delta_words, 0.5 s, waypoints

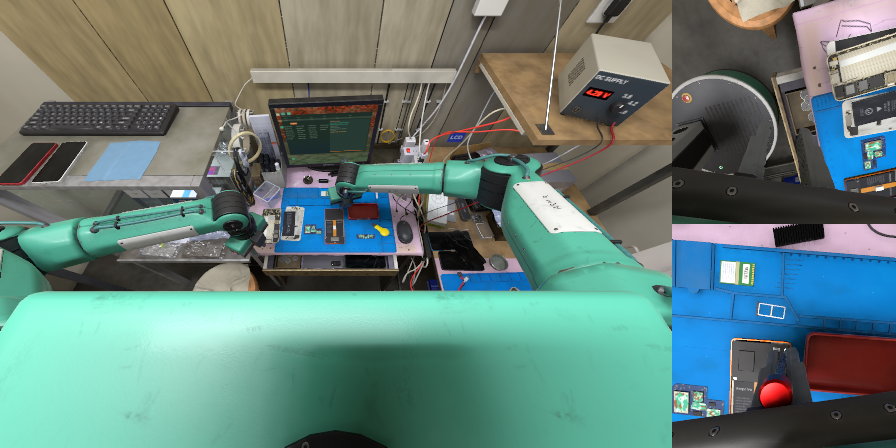R 25 703 493, -7 97 25, 97 0 26, 6. L -236 630 273, -1 100 0, 42 0 91, 27. Base. Head 0 60. Camera 766, 0 87 50, 100 0 0

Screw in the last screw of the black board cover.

R down 6 cw 18 close 6 L right 0 B500500500
